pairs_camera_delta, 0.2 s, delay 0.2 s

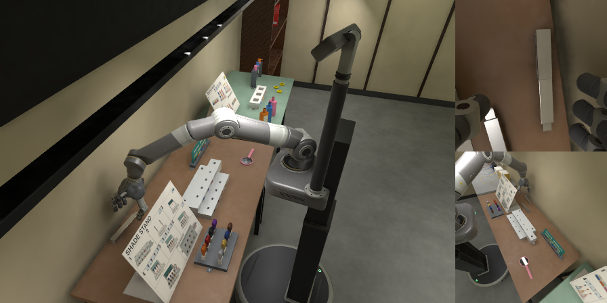R -444 267 1510, -25 82 51, -86 -43 28, 87, tips 0 -55 177, 30 55 179, 0 55 179, -30 55 179. Base. Camera 2100, 3 -81 -58

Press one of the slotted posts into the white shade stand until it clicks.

position x=+7 y=+32 z=+30 rotation rx=+4.1 ry=+2.2 rz=-11.0 grip=+43 thumb thumb_x=+0 thumb_y=-23 thumb_z=-1 index index_x=+0 index_y=+21 index_z=-1 middle middle_x=+0 middle_y=+21 middle_z=-1 ring ring_x=+0 ring_y=+20 ring_z=-1 | base forward=+0 left=+0 turn_left=+0.0
